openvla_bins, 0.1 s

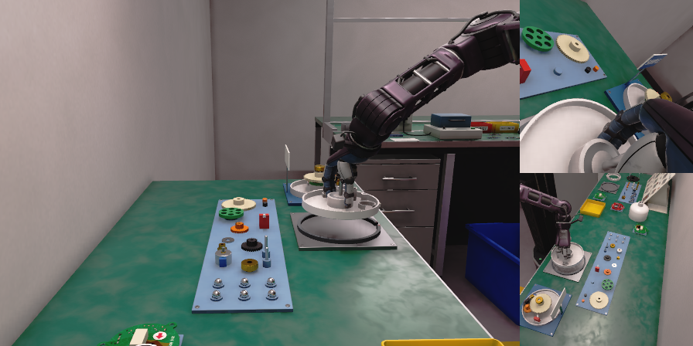R 158 46 861, 1 97 25, -38 -23 90, 44, tips 13 9 104, 20 65 105, 5 67 105, -8 36 47, -18 35 42. Base. Camera 332, -1 -97 -24

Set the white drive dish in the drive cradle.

128 132 129 129 132 129 93 128 128 128 128 128 128 128 128 128 128 128 128 128 128 128 128 128 128
